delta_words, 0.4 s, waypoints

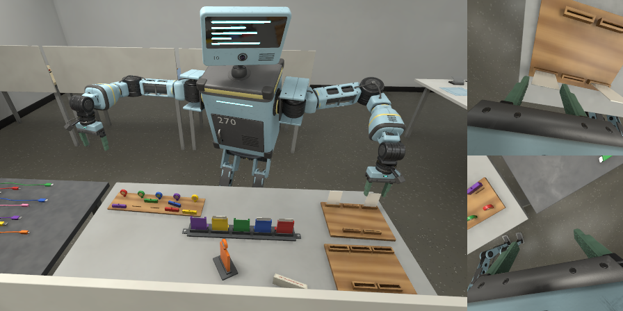R -649 618 1017, 0 100 0, -95 0 33, 110. L 609 717 802, 0 100 -4, -100 0 7, 62. Base. Camera 816, 0 55 83, 100 -1 0

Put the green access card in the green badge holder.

R right 0 cw 1 L tipaway 0 close 12 B499500500
